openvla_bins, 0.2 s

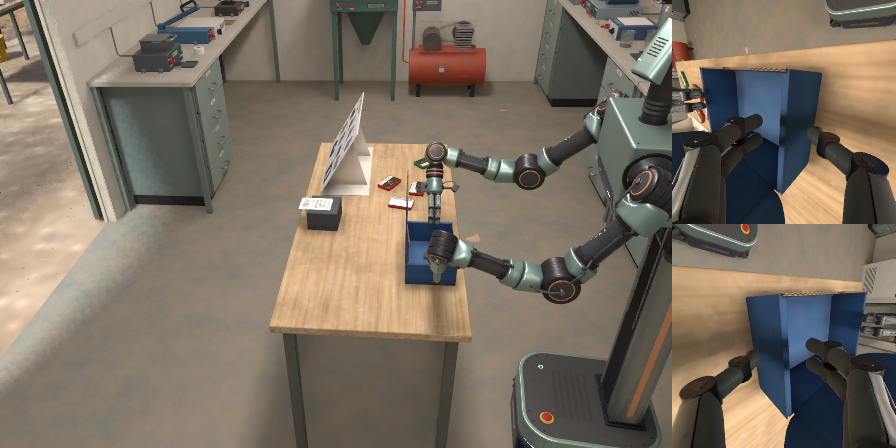R 329 -9 1907, -5 99 -10, -11 -10 -99, 49, tips 0 -34 146, 12 32 147, -12 32 147. L 302 126 1711, 10 28 95, -6 96 -28, 49, tips 0 35 146, 12 -31 147, -12 -32 147. Base. Camera 1955, -4 -83 -56

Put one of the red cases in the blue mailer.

132 113 124 110 128 130 197 128 115 128 128 141 128 128 141 128 131 119 115 146 128 126 196 128 141 128 128 115 128 128 115 128 128 128 128
